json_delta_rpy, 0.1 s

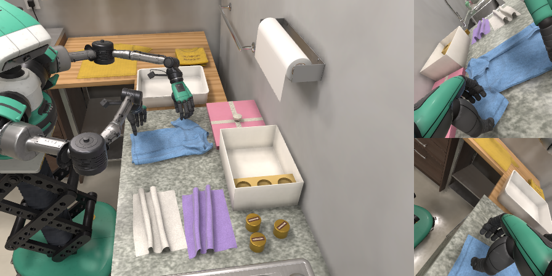R 408 59 51, 1 -11 -99, -5 99 -11, 50, tips 15 14 125, 21 79 126, 4 79 125, -13 79 122, -28 82 109. L 602 143 47, 0 -4 -100, -31 95 -4, 45, tips 15 -17 124, 21 -77 125, 4 -77 125, -12 -78 122, -27 -80 109. Base. Camera 546 -1044 890, 11 76 -64, 99 -14 0

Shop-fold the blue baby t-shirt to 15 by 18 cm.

{"right": {"position": {"x": 0.0, "y": 1.5, "z": -3.8}}, "left": {"position": {"x": -0.1, "y": -0.1, "z": -4.1}, "rotation": {"roll": 0.0, "pitch": 0.0, "yaw": -0.4}}}
